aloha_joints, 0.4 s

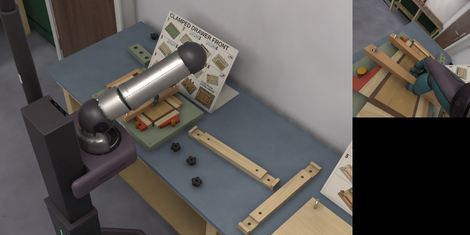R joints 20 67 44 102 -5 22 -88, 444 216 70, -2 0 -100, -9 100 0, 20, tips 15 29 125, 21 64 126, 4 64 126, -12 62 121, -28 60 109. Torso joints 830. Base. Camera -438 -948 1440, 47 53 -71, 75 -66 0
[0.343, 1.162, 0.760, 1.783, -0.095, 0.382, -1.529, 0.21, 0.015, 0.029, 0.125, 0.021, 0.064, 0.126, 0.004, 0.064, 0.126, -0.012, 0.062, 0.121, -0.028, 0.060, 0.109, 0.830, 0.000, 0.000, 0.000]

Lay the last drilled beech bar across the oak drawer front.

[0.344, 1.161, 0.758, 1.784, -0.096, 0.381, -1.530, 0.20, 0.015, 0.028, 0.125, 0.021, 0.065, 0.126, 0.004, 0.065, 0.126, -0.012, 0.063, 0.121, -0.028, 0.060, 0.109, 0.830, 0.000, 0.000, 0.000]
